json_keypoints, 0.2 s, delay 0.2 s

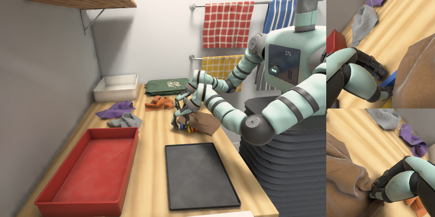R 481 -219 798, 0 5 -100, 100 -5 0, 0, tips 14 32 106, 18 44 106, 6 44 106. L 508 -53 795, -1 -4 -100, -99 15 0, 22, tips 13 -22 105, 18 -56 105, 4 -57 106. Base. Camera 619 715 1258, -4 -90 -43, -100 6 -5
{"right": {"points": [480.8, -225.3, 917.9, 470.6, -218.5, 798.1, 490.6, -219.4, 798.1], "thumb": [13.7, 31.7, 105.6], "index": [17.9, 43.6, 105.9], "middle": [6.2, 43.8, 105.8]}, "left": {"points": [508.3, -48.3, 914.7, 486.8, -50.1, 794.8, 528.4, -56.4, 794.8], "thumb": [12.5, -21.9, 104.6], "index": [17.8, -56.4, 105.1], "middle": [3.7, -56.8, 105.8]}, "base": [0.0, 0.0, 0.000]}

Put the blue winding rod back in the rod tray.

{"right": {"thumb": [17.4, 67.3, 86.7], "index": [15.4, 20.5, 93.8], "middle": [4.0, 31.8, 98.8]}, "left": {"points": [508.3, -48.9, 913.4, 486.5, -50.8, 793.5, 528.8, -57.3, 793.6], "thumb": [12.2, -21.8, 104.6], "index": [17.8, -56.7, 105.0], "middle": [3.7, -56.7, 105.8]}, "base": [0.1, 0.0, 0.000]}
